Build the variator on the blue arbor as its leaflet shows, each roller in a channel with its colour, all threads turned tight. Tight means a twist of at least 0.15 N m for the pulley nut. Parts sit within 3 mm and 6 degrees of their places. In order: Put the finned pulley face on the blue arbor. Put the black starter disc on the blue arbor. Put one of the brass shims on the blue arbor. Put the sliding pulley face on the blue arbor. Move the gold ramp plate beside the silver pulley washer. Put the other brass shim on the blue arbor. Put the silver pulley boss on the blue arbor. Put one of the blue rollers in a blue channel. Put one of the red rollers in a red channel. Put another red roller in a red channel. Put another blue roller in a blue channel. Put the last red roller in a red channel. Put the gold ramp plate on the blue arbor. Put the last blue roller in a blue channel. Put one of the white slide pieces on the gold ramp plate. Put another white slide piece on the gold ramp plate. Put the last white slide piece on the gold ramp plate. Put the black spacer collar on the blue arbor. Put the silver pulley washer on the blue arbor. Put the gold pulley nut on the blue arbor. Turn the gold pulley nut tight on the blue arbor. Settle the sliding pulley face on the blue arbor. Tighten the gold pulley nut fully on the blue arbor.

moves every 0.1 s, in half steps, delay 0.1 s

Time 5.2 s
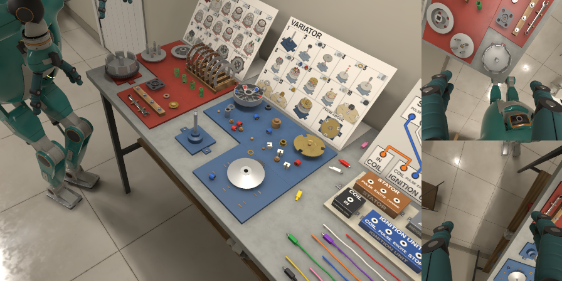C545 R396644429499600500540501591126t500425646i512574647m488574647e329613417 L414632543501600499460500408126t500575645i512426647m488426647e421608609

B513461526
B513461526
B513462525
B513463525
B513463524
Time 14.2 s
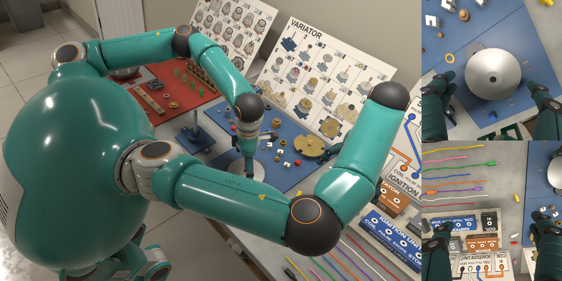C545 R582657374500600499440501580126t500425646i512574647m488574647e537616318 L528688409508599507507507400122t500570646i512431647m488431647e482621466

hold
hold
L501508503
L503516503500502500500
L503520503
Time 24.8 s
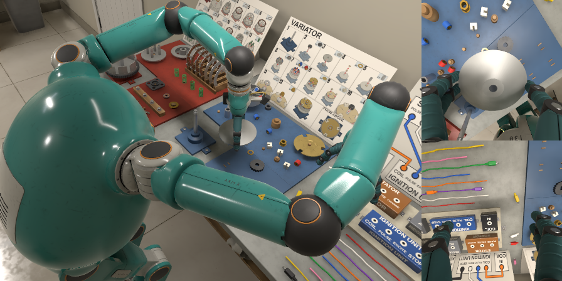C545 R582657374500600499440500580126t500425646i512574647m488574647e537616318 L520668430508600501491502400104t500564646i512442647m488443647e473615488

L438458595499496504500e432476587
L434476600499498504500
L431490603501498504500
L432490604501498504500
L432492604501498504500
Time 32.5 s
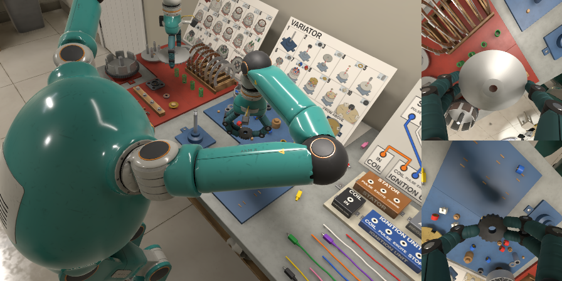C545 R524670425500600499401500517034t500473629i512524631m488525631e551618354 L468656508500600501498501400104t500564645i512442647m488443647e400614533

R389482565500470500500
R391486564499472502500
R397490560499472502500
R416496547502472501500
R443506531502472501500
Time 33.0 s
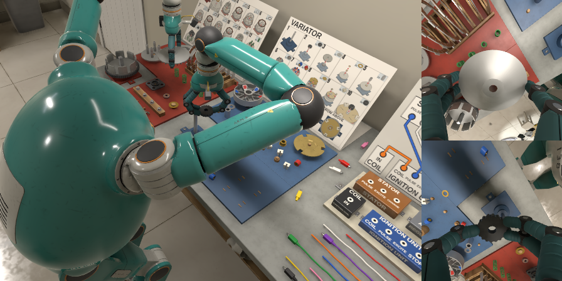C545 R495666442500600498401500490034t500473629i512524631m488525631e546613386 L468656508500600501498501400104t500564645i512442647m488443647e400614533

R469510517501478503500
R489506507499488502500
hold
R500500500502500501500
R500500500
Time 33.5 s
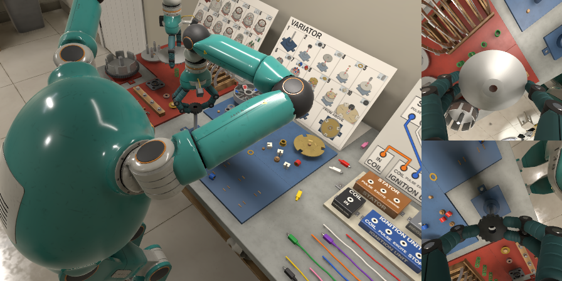C545 R489667445500600498403500477034t500473629i512524631m488525631e543614395 L468656508500600501498501400104t500564645i512442647m488443647e400614533

hold
R502502501
R502506501499500502500
R502508501
R500508500
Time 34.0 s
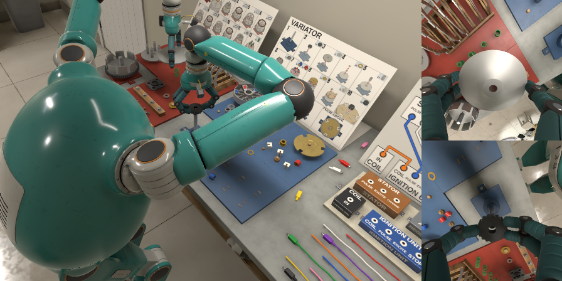C545 R490668445499600499403499477034t500473629i512524631m488525631e543615394 L468656508500600501498501400104t500564645i512442647m488443647e400614533

R500508500
hold
hold
hold
R500514500
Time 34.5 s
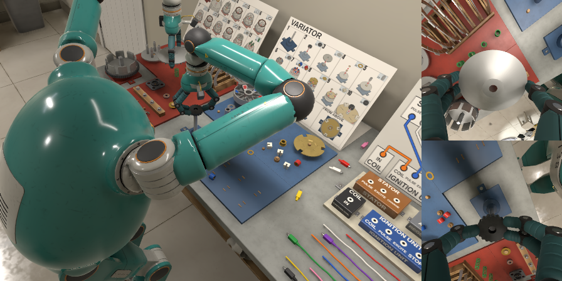C545 R490670445499600499403499477034t500473629i512524631m488525631e544616394 L468656508500600501498501400104t500564645i512442647m488443647e400614533

R500530500
R498544499
R498552499
R500556500
R500556500
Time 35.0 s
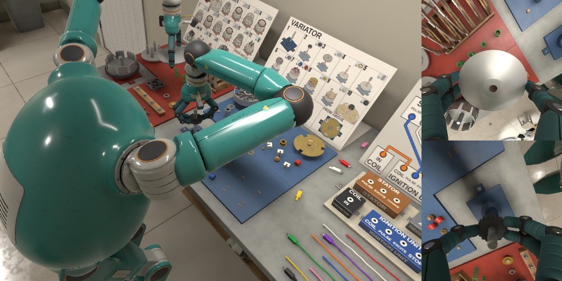C545 R489680445499600499403499477034t500473629i512524631m488525631e545621395 L468656508500600501498501400104t500564645i512442647m488443647e400614533

R498550499
R498540499
R500528500
R500518500
hold
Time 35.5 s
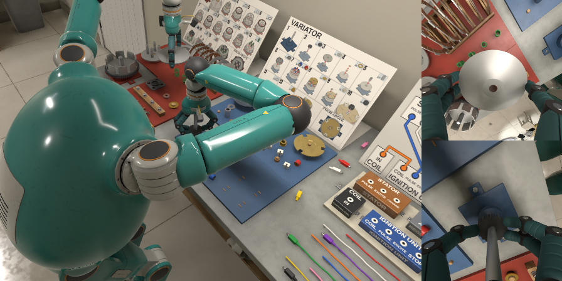C545 R489691445499600499403499477034t500473629i512524631m488525631e545628397 L468656508500600501498501400104t500564645i512442647m488443647e400614533

R501506498499500502500
hold
R500506500500500500500
R500500500
hold
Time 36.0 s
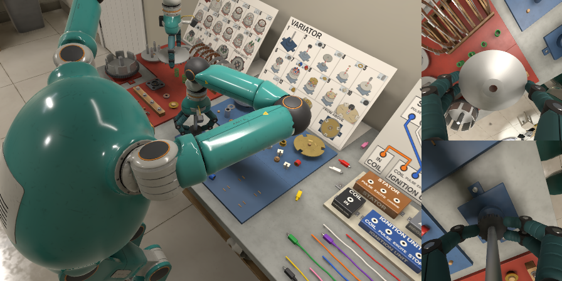C545 R489691445499600499403499476034t500473629i512524631m488525631e546628396 L468656508500600501498501400104t500564645i512442647m488443647e400614533

Rt500505499i500495498m500494498
hold
R500500500
hold
hold
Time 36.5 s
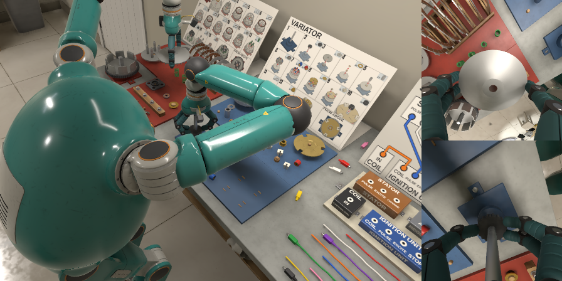C545 R489691445499600499403498476034t500473630i512524630m488524631e546628396 L468656508500600501498501400104t500564645i512442647m488443647e400614533

hold
R500500500
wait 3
R500500500
R500502500t500503499i500497499m500497499
R500506500t500501500i500499500m500499500
R500508500t500499500i500501500m500501500 L500500500500498500500
Rt500497500i500503500m500503500
R501498498t500496500i500504500m500504500
R501476498t500494500i500507500m500506500 L500498500
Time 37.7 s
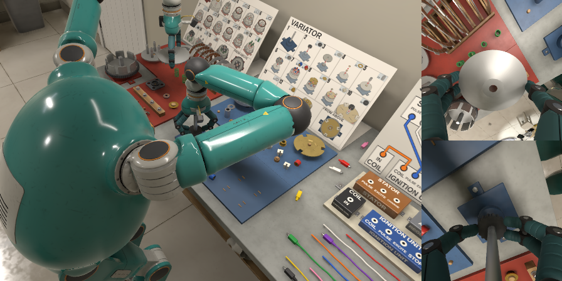C545 R489691445499600499403498477038t500471630i512525631m488526631e546628396 L468656508500600501499501400104t500564645i512442647m488443647e400614533

R500444500t500496500 L503496492
R498410499i500504500 L507496475
R501388498t500500499 L516496455497498501500
R506376494 L524498430
R531394479 L533502412500498500500
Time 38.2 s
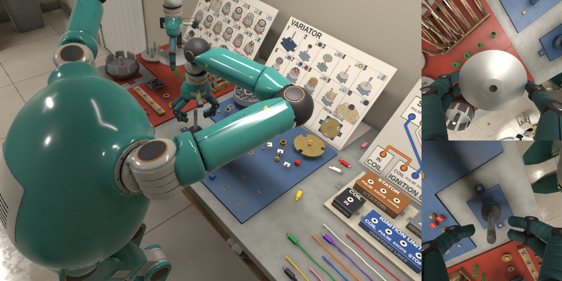C545 R489673445499600500403499477049t500466630i512532631m488532631e544618395 L469656503500600500499500400104t500564645i512442647m488443647e403614533

R569438452 L535502400500496500500e583486486
R602478432 L537502394497496501500e588480478
R613494425 L539502393497496501500
R610498426499500497500 L538502395
R610498426e507510375 L536502396498498499500
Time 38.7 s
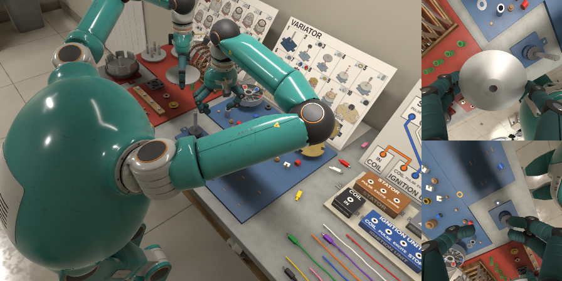C545 R509658432498600500403498477048t500467629i512532631m488532631e550614371 L479657477499600500502500400104t500564645i512442647m488443647e426610528

R607498429 L535508400498496499500
R600498431 L533514405498496499500
R585498443499500497500 L527520421498496499500e564496456
R563500458 L518526447e543498466
R538502475 L510522472498498499500
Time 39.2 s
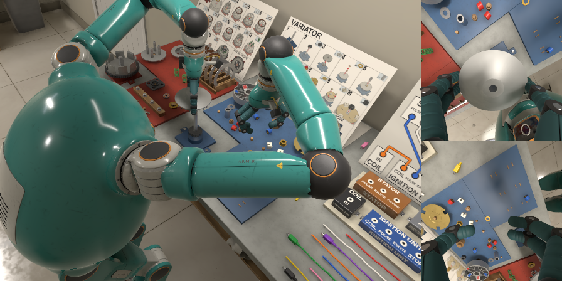C545 R536657413499600499403499477048t500467629i512532631m488532631e549617343 L488660451499600499505499400104t500564645i512442647m488443647e449608515

R517502489 L504512489
R505500498501500498500 L501500498498500499500
hold
hold
L500500500
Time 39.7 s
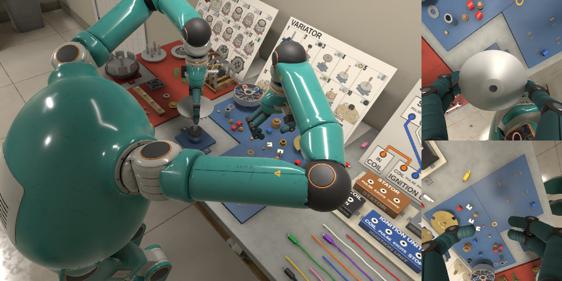C545 R541657410500600499403500477048t500467629i512532631m488532631e548617338 L489663447500600498506498400104t500564645i512442647m488443647e452608513

L499504502
L499506502
L499506502
L500506500
L500508500
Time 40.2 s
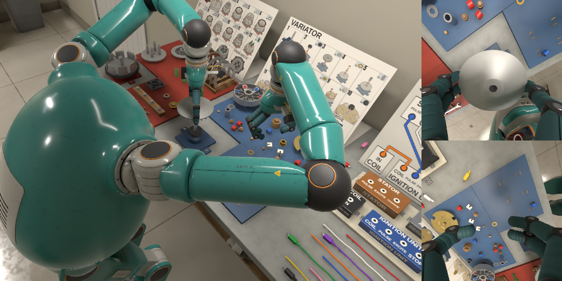C545 R541657410500600499403500477048t500467629i512532631m488532631e548617339 L489664447500600498506498400104t500564645i512442647m488443647e452609513

L500506500
hold
hold
L500512500
L500526500502500501500
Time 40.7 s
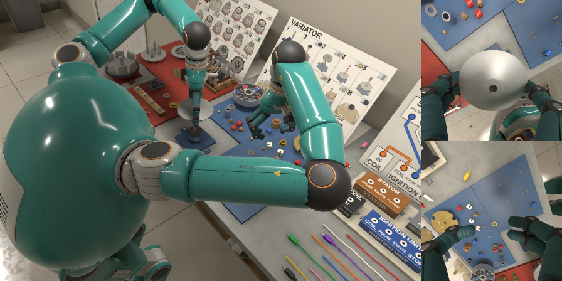C545 R541657410500600499403500477048t500467629i512532631m488532631e548617339 L489666447500600498506498400104t500564645i512442647m488443647e452610513

L500538500
L500546500
L500550500
L500550500501500498500
L500544500
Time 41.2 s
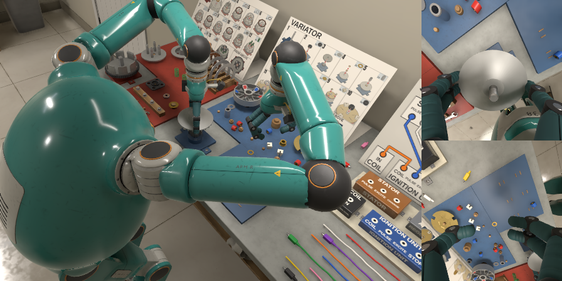C545 R541658410500600499403500477048t500467629i512532631m488532631e548617339 L489676447499600499506499400104t500564645i512442647m488443647e455615514

L500536500
L500524500e502506501
L500514500
L500506500
hold
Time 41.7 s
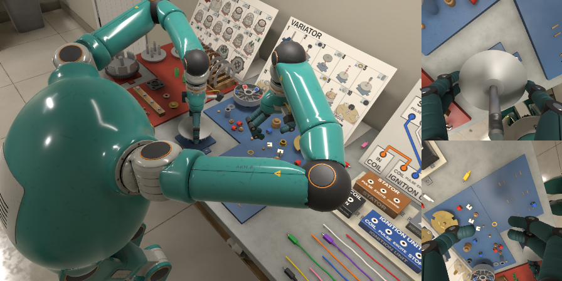C545 R541658410500600499403500477048t500467629i512532631m488532631e548618339 L489685448500600499506499400104t500564645i512442647m488443647e456620514

hold
hold
R495510515500508500500t500508500i500492500m500492500 Lt500490502i500508501m500508501
R489524532500516500500t500512500i500488500m500489500 Lt500501500i500500501m500500501
R484544552500518500500t500508500m500489500 Lt500501500i500498500m500498500
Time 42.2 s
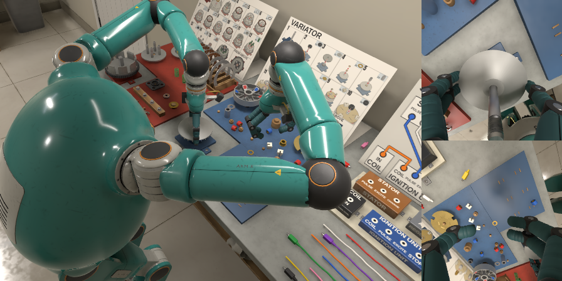C545 R540659412500600499402500480042t500470629i512529631m488528631e548618340 L489685447500600499506499400105t500565645i512442647m488443647e456620514

R480562563500518500500i500495500m500494500 L500496500t500502500i500497500m500497500
R478582562500518500500t500501500i500497500 L500478500t500503500i500497500m500497500
R481596555500518500500 L500454500t500506500i500491500m500492500
R486600542502518501500t500502500e510540539 L500424500m500492500
R490594530502520501500t500500499i500498499m500498499 L499404504t500502501
